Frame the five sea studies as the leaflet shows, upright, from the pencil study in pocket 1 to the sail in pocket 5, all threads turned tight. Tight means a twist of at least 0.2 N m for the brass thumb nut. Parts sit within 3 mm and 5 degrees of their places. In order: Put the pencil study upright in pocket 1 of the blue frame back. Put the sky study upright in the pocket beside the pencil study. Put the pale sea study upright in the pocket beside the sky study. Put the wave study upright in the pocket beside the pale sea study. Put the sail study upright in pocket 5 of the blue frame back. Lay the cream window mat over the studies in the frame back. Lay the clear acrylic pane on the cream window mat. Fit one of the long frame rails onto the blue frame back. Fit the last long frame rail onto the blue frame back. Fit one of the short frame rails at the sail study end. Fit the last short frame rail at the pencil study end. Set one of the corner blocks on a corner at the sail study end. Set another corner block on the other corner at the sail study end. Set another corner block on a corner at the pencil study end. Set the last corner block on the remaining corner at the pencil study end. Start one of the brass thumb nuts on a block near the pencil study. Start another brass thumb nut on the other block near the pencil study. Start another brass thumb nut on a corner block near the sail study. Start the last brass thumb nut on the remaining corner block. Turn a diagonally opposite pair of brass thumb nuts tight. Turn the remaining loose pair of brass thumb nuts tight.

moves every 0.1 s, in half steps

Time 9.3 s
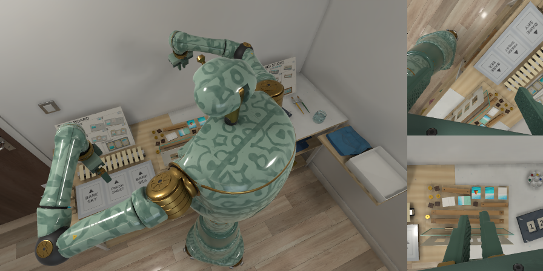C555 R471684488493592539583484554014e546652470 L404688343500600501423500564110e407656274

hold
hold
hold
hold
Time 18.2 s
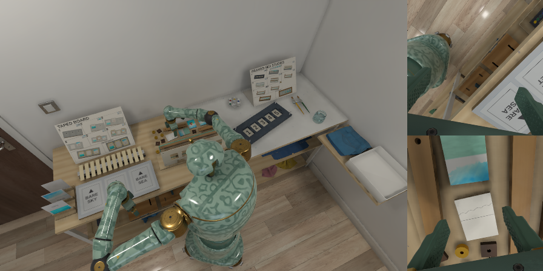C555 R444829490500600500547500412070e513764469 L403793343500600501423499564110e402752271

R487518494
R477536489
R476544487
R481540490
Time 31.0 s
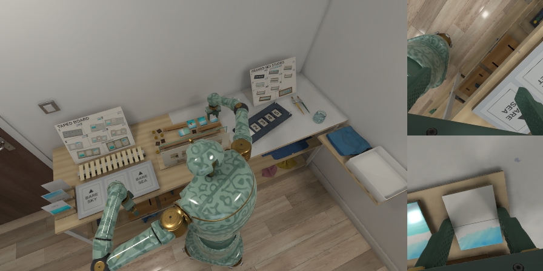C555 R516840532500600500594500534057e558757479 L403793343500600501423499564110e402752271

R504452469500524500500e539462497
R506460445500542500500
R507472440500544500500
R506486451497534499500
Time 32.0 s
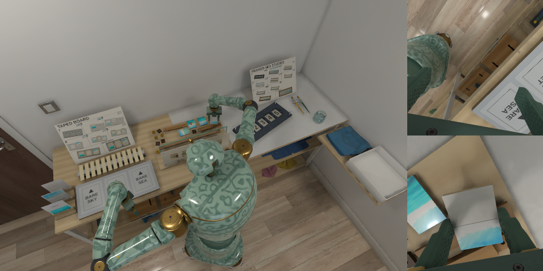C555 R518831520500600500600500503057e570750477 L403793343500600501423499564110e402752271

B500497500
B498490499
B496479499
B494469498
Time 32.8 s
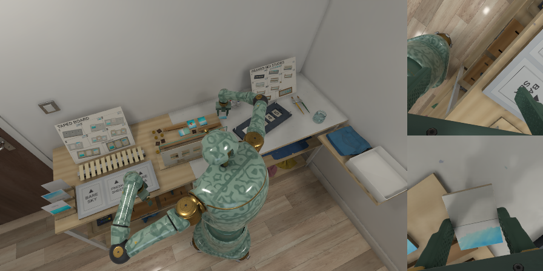C555 R537831533500600500600500502057e589750490 L421793357500600501424499565110e419752286

B493464498
B494472499
B496483499
hold
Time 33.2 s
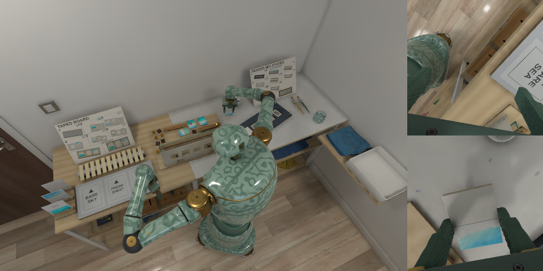C555 R547831540500600500600500502057e599750497 L430793365500600501424499565110e428752293

hold
hold
hold
hold
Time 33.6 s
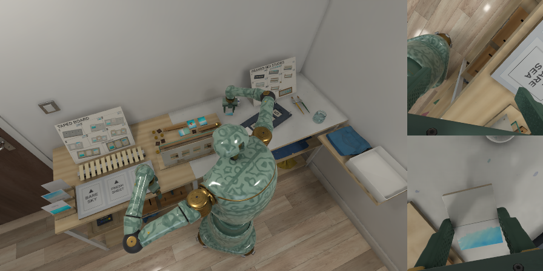C555 R548831540500600500600500502057e600750497 L431793365500600501424499565110e428752294

hold
hold
R517492488500524500500
R536484477500552500500
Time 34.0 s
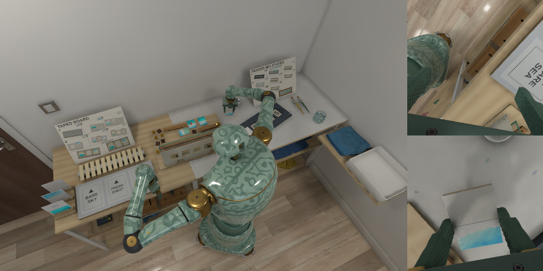C555 R549830540501600500600499495057e601750496 L431793365500600501424499565110e428752293

R554474466500576500500
R564472460498592501500
R569480456498598501500
R573488455498600501500
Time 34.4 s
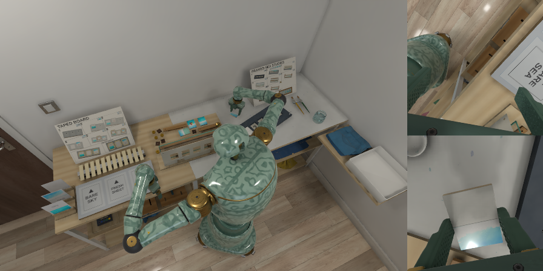C555 R561826532500600500579501438057e617750490 L431793365500600501424499565110e428752293

R573494453497600499500
R573498453497600499500
R573500453499600498500e565524439
R575500454499600498500e566528434
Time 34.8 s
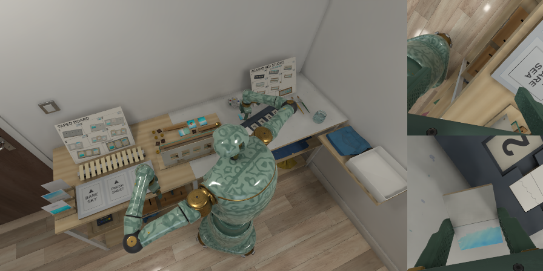C555 R576825523500600500517500402057e632754478 L431793365500600501424499565110e428752293

R573500453498600501500
R573502455498600501500
R570510458499600498500e545512435
R559520464499592498500
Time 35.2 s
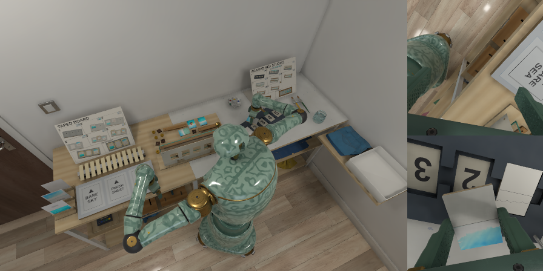C555 R590825514499600501456500410057e643758464 L431793365500600501424499565110e428752293

R541534473500572500500
R523540486500544500500
R509528495500520500500
hold
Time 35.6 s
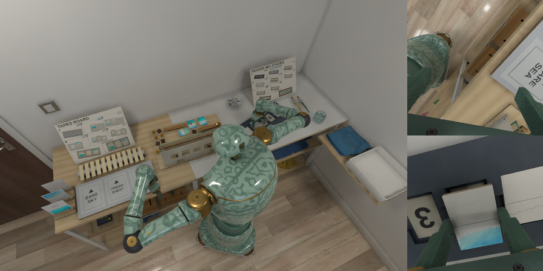C555 R597832510500600500421500439057e646758459 L431793365500600501424499565110e428752293

hold
hold
R500500500
R500502500
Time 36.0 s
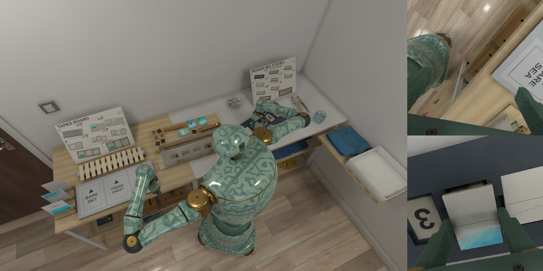C555 R597833510500600500420500439057e646758459 L431793365500600501424499565110e428752293

R503510501
R505518502e499510498
R505522502501498502500
R503518501
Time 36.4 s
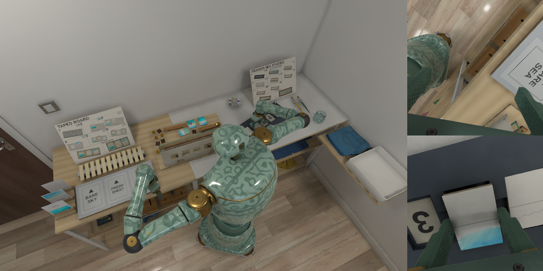C555 R598836510499600500421500439057e646759459 L431793365500600501424499565110e428752294

R502510499
R500502500502500499500
hold
hold
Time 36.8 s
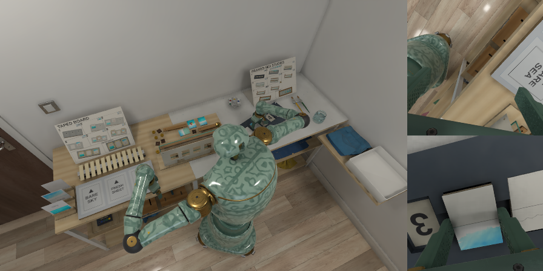C555 R598838510499600501421500439057e646759460 L431793365500600501424499565110e428752294

R501506497
R502512499
R500514500
R500516500499500498500
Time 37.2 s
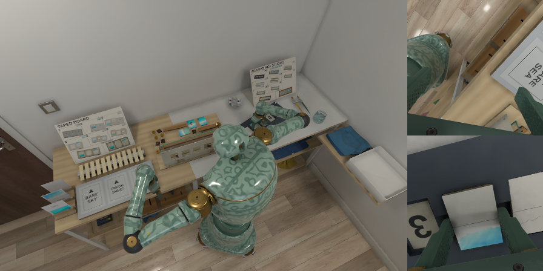C555 R598839510499600501421500439057e646759460 L431793365500600501424499565110e428752294

R500516500
hold
hold
R500508500
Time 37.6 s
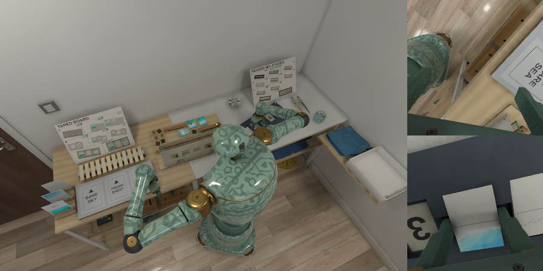C555 R598840510499600501421500439057e645759461 L431793365500600501424499565110e428752294

hold
R500504500
R500500500500500500500
R499498498
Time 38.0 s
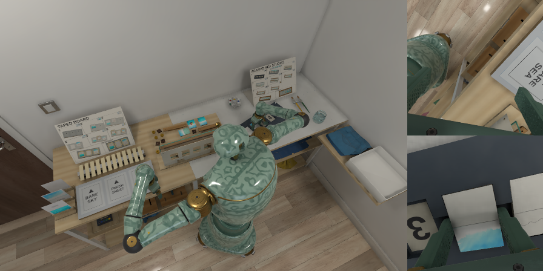C555 R598840510499600501421500438057e645759461 L431793365500600501424499565110e428752294

hold
R499500498499500498500
R499502498496500495500
R499506498493502492500
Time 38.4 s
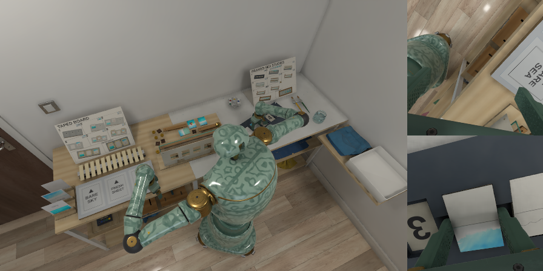C555 R598840510502600499421501439057e645759462 L431793365500600501424499565110e428752294

R499510498492502490500
hold
hold
hold
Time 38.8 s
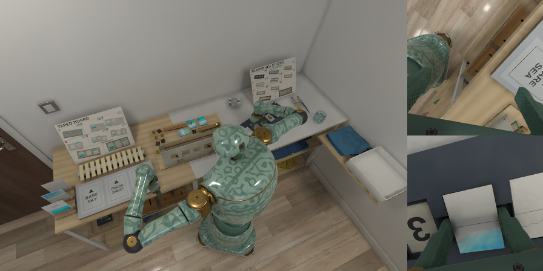C555 R598840510505600497421502439058e643758465 L431793365500600501424499565110e428752294

hold
R499504498
R499500498500500500500
hold
R499498498
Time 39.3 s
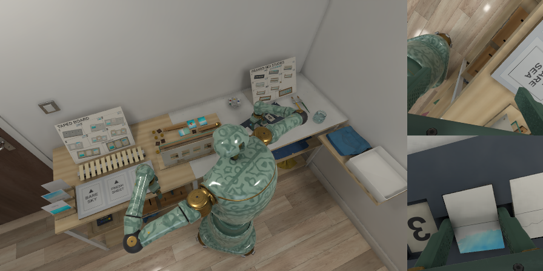C555 R598840510505600497421502439057e643758464 L431793365500600501424499565110e428752294

R499500496497500499500
R501502496497500497500
R501506497494502494500
R501508497491502493500
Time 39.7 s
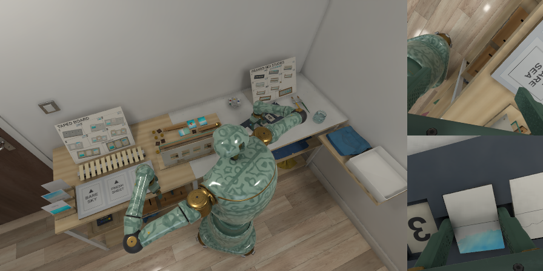C555 R598840510507600494421502439058e642757466 L431793365500600501424499565110e428752294

R499510498494500494500
hold
hold
R499504498
R499500498
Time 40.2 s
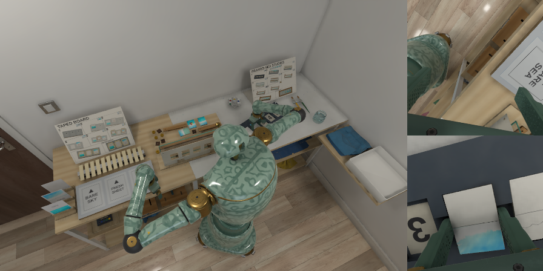C555 R598841510509599492421502439057e641756468 L431793365500600501424499565110e428752294

R499500498500500500500
R499498496
R501500496
R501500496497500499500
